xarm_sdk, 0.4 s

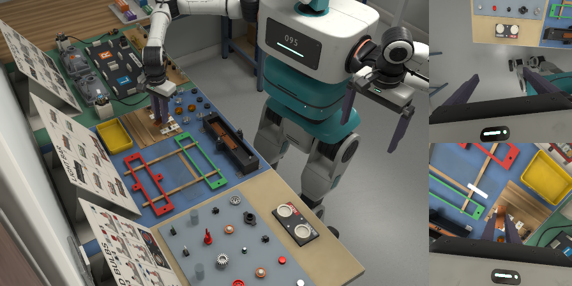R 437 -306 897, 1 -1 -100, 22 -98 1, 23. L 241 339 1143, 0 0 -100, 0 -100 0, 128. Base. Camera 1039 650 1908, -46 -52 -72, -73 68 -2
right.set_servo_cartesian([437.1, -306.5, 896.7, 179.4, -0.3, 12.8])
right.set_gripper_position(155)
left.set_servo_cartesian([241.1, 339.0, 1142.5, -180.0, 0.0, 0.0])
left.set_gripper_position(850)
base.move(0.0, 0.0, 0.0)

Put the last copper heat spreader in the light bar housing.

right.set_servo_cartesian([395.4, -188.9, 911.8, 180.0, -0.1, 40.3])
right.set_gripper_position(90)
left.set_servo_cartesian([240.9, 338.9, 1142.7, -180.0, -0.1, 0.0])
base.move(-0.3, 0.0, 0.0)
